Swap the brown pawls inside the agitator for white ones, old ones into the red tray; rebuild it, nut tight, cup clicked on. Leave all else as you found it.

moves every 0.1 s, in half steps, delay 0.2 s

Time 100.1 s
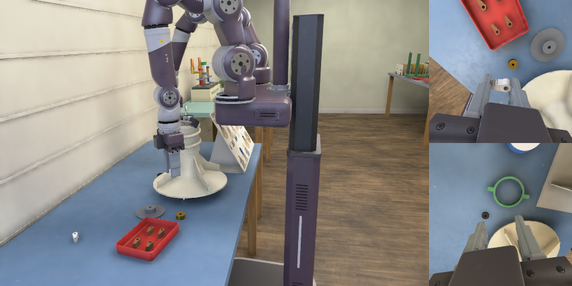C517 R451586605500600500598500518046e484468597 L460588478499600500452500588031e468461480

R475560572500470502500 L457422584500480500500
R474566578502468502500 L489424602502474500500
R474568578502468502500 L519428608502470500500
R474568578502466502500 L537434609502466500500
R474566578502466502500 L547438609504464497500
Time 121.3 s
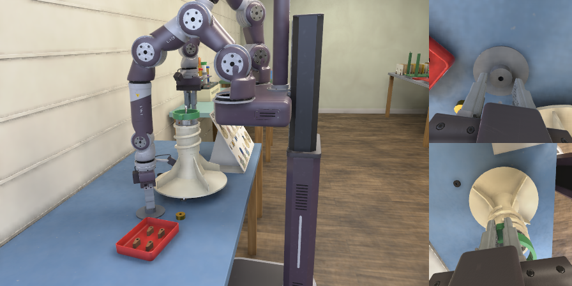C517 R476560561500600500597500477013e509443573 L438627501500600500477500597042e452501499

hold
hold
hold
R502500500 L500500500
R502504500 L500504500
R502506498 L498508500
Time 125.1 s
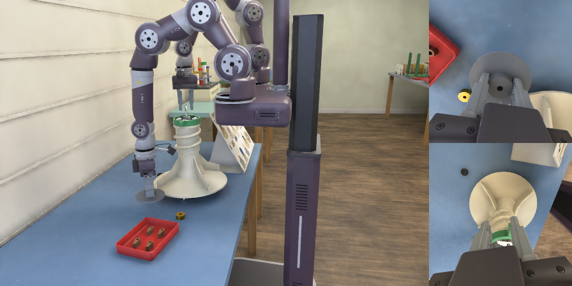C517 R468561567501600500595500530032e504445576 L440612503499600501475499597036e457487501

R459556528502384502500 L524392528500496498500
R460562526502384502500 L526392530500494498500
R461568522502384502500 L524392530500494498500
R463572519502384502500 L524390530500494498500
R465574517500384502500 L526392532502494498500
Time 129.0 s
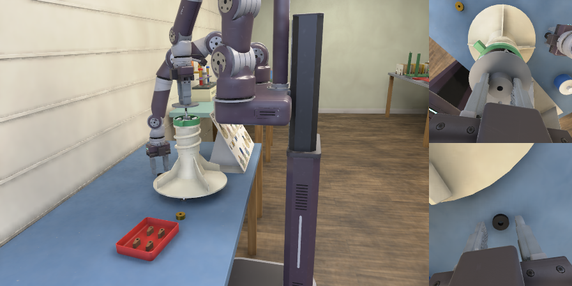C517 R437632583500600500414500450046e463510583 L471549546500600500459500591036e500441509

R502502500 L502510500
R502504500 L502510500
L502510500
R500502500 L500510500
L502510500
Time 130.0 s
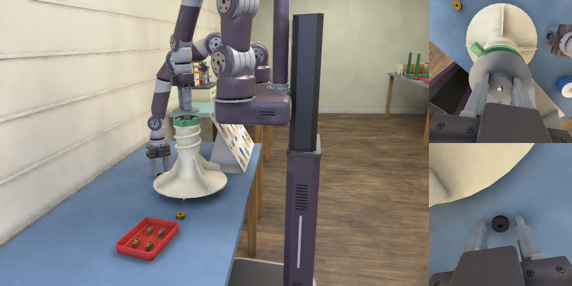C517 R437633583500600500414500450046e463512583 L471554546500600500459500591036e498443512

R500502500 L502510500
R502502500 L502510500
R502502500 L502510500
R502502500 L500510500
R500502500 L500510500
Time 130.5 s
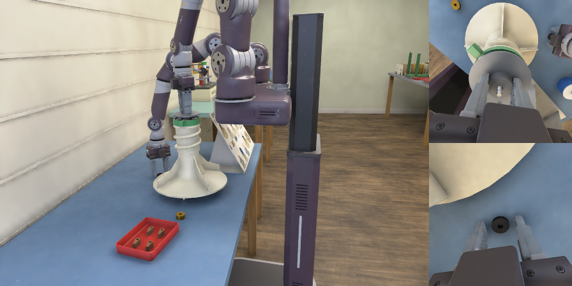C517 R437634583500600500414500450046e463512583 L471558546500600500459500591036e496445514

R500502500 L502510500
L502508500
R502500500
hold
hold
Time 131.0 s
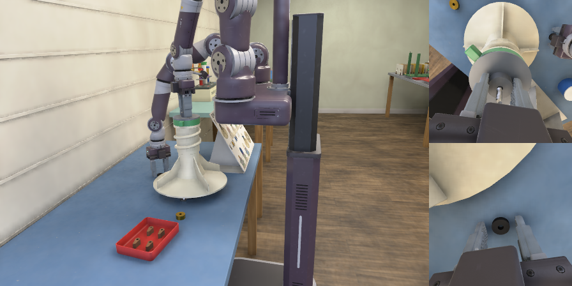C517 R437635583500600500414500450046e463513583 L471560546500600501459499591036e495445515

L502500500500500500500
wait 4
R500500500500500500460 L500500500500500500520
R500500500500500500460
R500500500500500500469
hold
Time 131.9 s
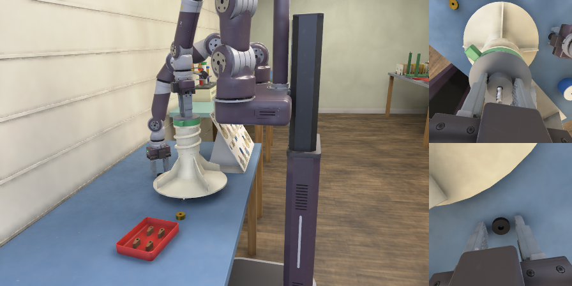C517 R437635583500600500414500450025e463513583 L471560546500600501459499591056e495445515

R502486500 L502488498
R502464500 L501466496
R504438497500508502500 L495458485498498500500
R507414493500520500500 L483468465498496500500
R513396485500542498500 L471488443500492500500
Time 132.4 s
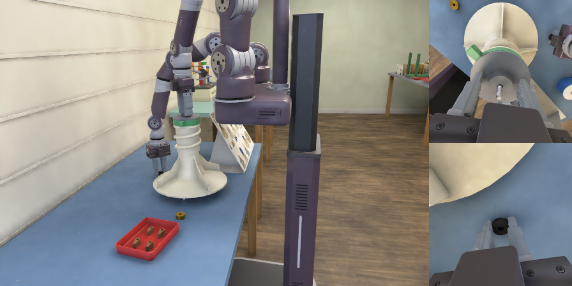C517 R437630583500600500413500450025e464506583 L471556545500600501459499591056e498443511

R520384478500566498500 L463510422500490500500
R523374473500584498500 L462534408498488500500
R527372472498594498500 L466560399498486500500
R529372470497598496500 L477582403498486502500
R531370470497600496500 L491600410498486502500
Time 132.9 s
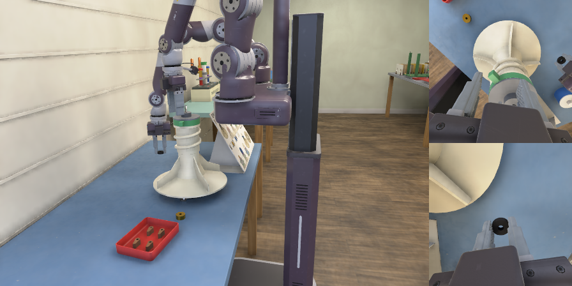C517 R441601578499600500400499501025e472477579 L462558527501600501451499587056e493444505

R534372465497600496500 L503612422498486502500
R539376460497604496500 L513618430498488502500
R547384450497608496500 L517618440498488502500
R556394440497610496500 L520620443498488502500
R564406431498610498500 L520622443500488502500
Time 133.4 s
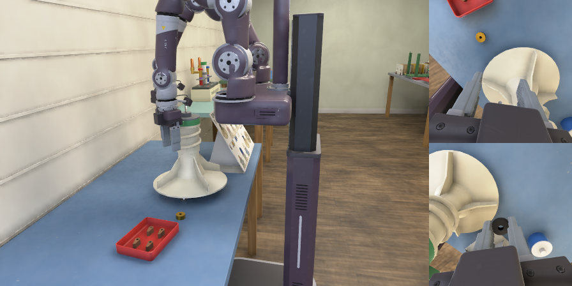C517 R449568569499600500441499581025e492451575 L460586506501600501441500581056e472463502

R571424423497606496500e549472489 L520622447500488502500e393626453
R569444426497594496500e568468481 L516612456498490502500
R562464433498576498500e552478486 L514604467498492502500
R551486447498556498500 L508586480
R536506465498538498500 L506562491
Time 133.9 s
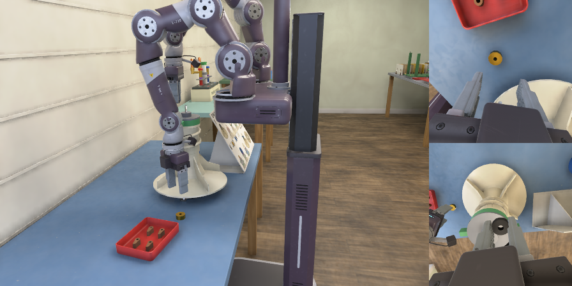C517 R466548551499600501528499596025e512440571 L464617492501600501433500574056e452494490

R519516480498522498500 L504540497
R507510493 L502518500
hold
hold
hold
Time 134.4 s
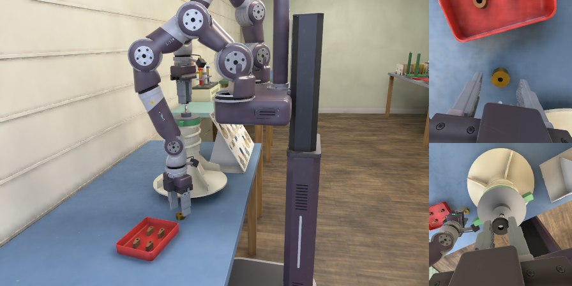C517 R472549545500600500550500586025e513440568 L465629490500600501432500574056e451504489

R502502500 L500500502500498500492
R504506501 L500504502
R504508501 L500506500
R502506502 L500506500
R502506500 L500504500
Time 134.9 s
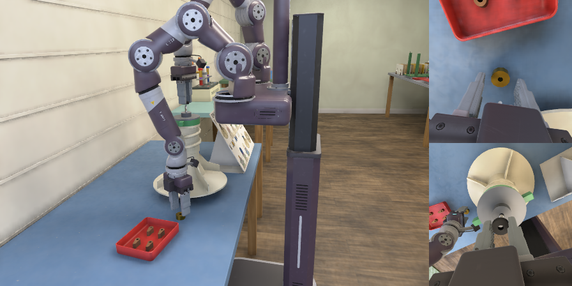C517 R473550545500600500550500586025e512440568 L465630490500600500432500573048e451505489

R502506500 L500504500
R500508502 L500504500
R500512502 L502506502
R500500500 L500500500
L500496500
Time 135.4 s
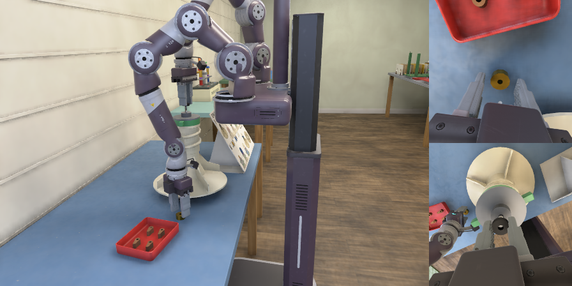C517 R473551545500600500550500586025e511441568 L465631490500600500432500573048e450506489

hold
hold
hold
hold
L500502500
L502512500
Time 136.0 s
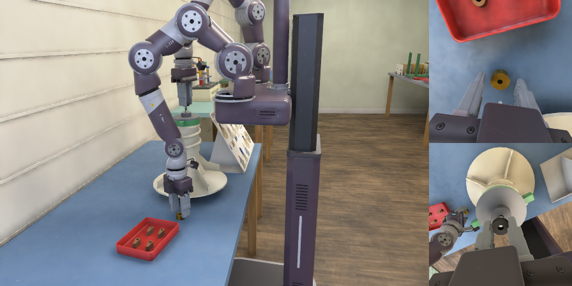C517 R472551545500600500550500586025e512441568 L465631490500600500432500573048e450506489

L502522500
L500516500
hold
hold
L502500502
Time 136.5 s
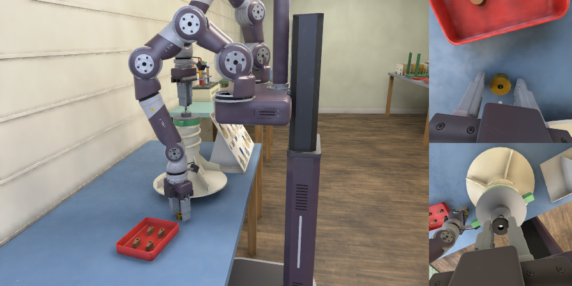C517 R472551545500600500550500586025e512441568 L465634490500600500432500573048e450509489

R502500502
R504502501
R504504501
R502506502
R502510502
R502512502
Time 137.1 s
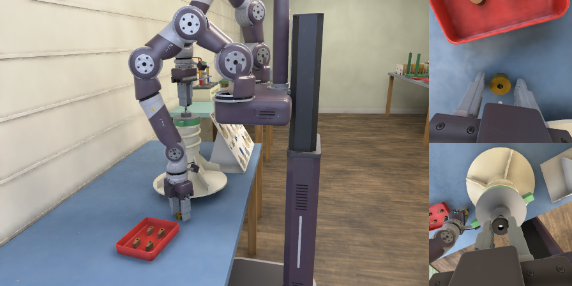C517 R473551545500600500550500586025e512441568 L465634490500600500432500573048e450509489

R502512502
R502510502
R502510500
R502510500
R502512502
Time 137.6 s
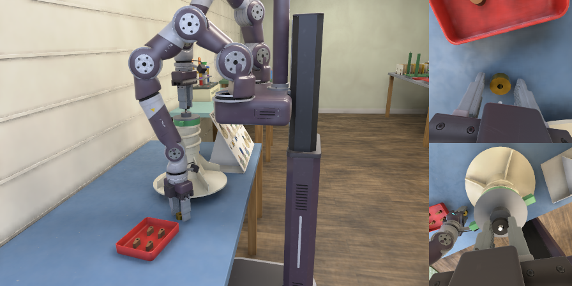C517 R473554545500600500550500586025e510442567 L465634490500600501432500573048e450509489

R502512502
R502510502
hold
hold
hold
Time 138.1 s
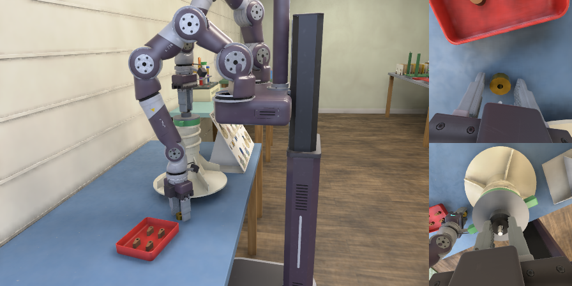C517 R473557545500600500550500586025e508443566 L465634490500600501432500573048e450509489

R502500500500500500540 L500500500500500500460
R502500500500500500540 L500498500500500500460
R502500500500500500540 L500498500500500500471
R502500500500500500533
hold
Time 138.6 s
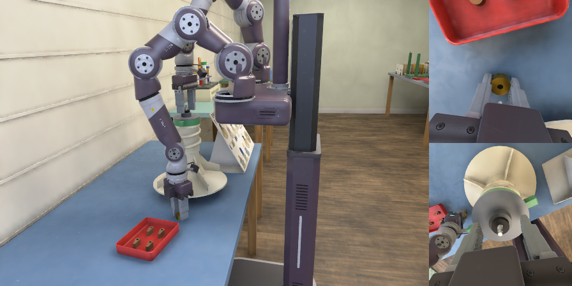C517 R473557545500600500550500586070e508443566 L465634490500600501432500573029e450509489

hold
R501488504 L502488500
R500468510 L502468500
R501464526500502500500 L500446502
R500482553 L501428504
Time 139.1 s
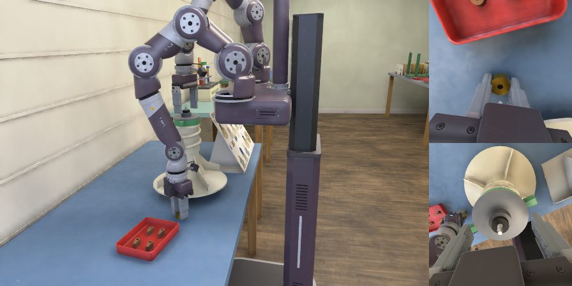C517 R473554546500600500550500586094e510442567 L465631490500600501432500573029e450506488

R495508580500502500500 L502416508500496500500
R493526603500504500500 L502408512500492500500
R494542615502506500500 L504402522500484500500
R495554621 L506398531500476498500
R495564621502504502500 L506398544500468498500
